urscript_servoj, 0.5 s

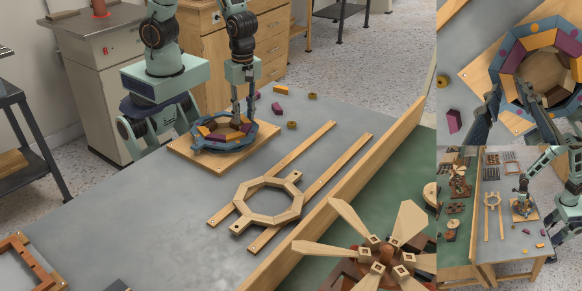R joints -17 18 -21 124 10 39 11, 416 -9 77, 0 1 -100, -37 -93 -1, 34. Torso joints 359. Base. Camera 1081 -785 662, -59 58 -56, 73 68 -5
servoj([-0.2934, 0.3160, -0.3593, 2.1633, 0.1813, 0.6876, 0.1855])
rq_move(192)
set_torso([0.359])
set_base([0.000, 0.000, 0.0000])

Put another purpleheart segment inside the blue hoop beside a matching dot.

servoj([-0.4735, 0.2232, -0.3448, 2.1119, 0.0973, 0.8183, 0.5428])
rq_move(185)
